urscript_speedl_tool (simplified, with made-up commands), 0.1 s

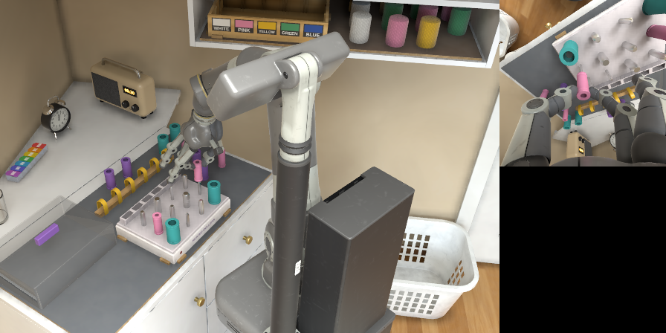R -137 1008 1281, -15 98 16, -88 -6 -47, 14, tips 0 -20 175, 30 95 176, 0 18 177, -30 95 176. Base. Camera 1986, 1 62 78, 100 -1 0

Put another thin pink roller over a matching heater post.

speedl(in_tool([0.014, -0.008, 0.078, 0.00, 0.00, 0.00]), a=5)
rq_move(255)
set_thumb([0.000, 0.000, 0.000])
set_index([0.000, 0.000, 0.000])
set_middle([0.000, 0.018, 0.005])
set_ring([0.000, 0.000, 0.000])
set_base([0.000, 0.000, 0.00])
